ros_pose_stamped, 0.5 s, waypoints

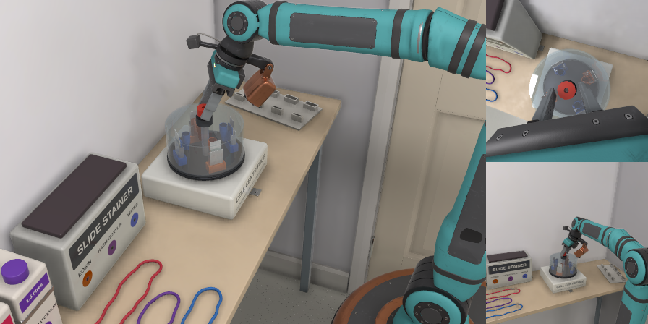R 624 -129 206, 41 13 -90, 30 -95 0, 44. Camera 343 1014 943, 14 -79 -60, -99 -17 0
pose: {position: {x: 0.6244, y: -0.1294, z: 0.2064}, orientation: {x: -0.965, y: -0.147, z: -0.216, w: 0.032}}
gripper: {position: 0.0445}

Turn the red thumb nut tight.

pose: {position: {x: 0.6290, y: -0.1290, z: 0.2049}, orientation: {x: -0.988, y: -0.150, z: -0.019, w: 0.004}}
